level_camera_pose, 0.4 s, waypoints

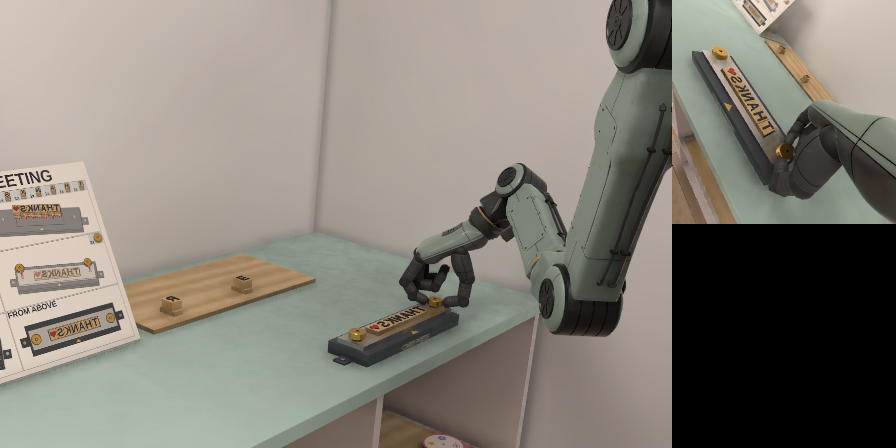R 225 556 1568, 0 100 0, -98 0 18, 13, tips 23 33 129, 23 79 131, 8 52 89, -13 48 80. Base. Camera 585, 2 26 97, 100 -8 0
R556639642500600500402500518013t500500500i500500500m500500500r500500500 B500500500

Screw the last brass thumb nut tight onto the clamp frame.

R556639642500600500400500502000t500509495i502486494m500500497r500501497
